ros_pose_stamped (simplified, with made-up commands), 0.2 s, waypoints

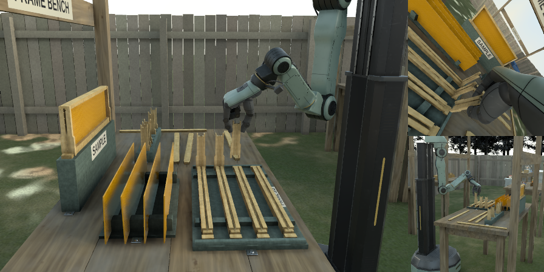R 447 136 157, -1 -25 -97, 100 -7 1, 12, tips 21 33 148, 22 74 150, 9 54 76, -14 52 67. Base. Camera 680 1304 440, -10 -96 -26, -99 10 0
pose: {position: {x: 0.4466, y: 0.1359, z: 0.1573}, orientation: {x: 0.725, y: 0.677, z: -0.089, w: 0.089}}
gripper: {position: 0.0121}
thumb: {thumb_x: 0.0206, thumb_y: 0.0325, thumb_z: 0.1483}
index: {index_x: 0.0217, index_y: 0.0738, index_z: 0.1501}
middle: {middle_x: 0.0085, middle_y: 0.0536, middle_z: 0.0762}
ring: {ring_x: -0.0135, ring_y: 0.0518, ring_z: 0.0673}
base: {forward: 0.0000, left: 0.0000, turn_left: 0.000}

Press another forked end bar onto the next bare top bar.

pose: {position: {x: 0.4430, y: 0.1465, z: 0.1452}, orientation: {x: 0.724, y: 0.678, z: -0.089, w: 0.084}}
gripper: {position: 0.0000}
thumb: {thumb_x: 0.0228, thumb_y: 0.0496, thumb_z: 0.1442}
index: {index_x: 0.0243, index_y: 0.0559, index_z: 0.1440}
middle: {middle_x: 0.0085, middle_y: 0.0536, middle_z: 0.0761}
ring: {ring_x: -0.0135, ring_y: 0.0518, ring_z: 0.0672}
base: {forward: -0.0001, left: 0.0000, turn_left: 0.000}
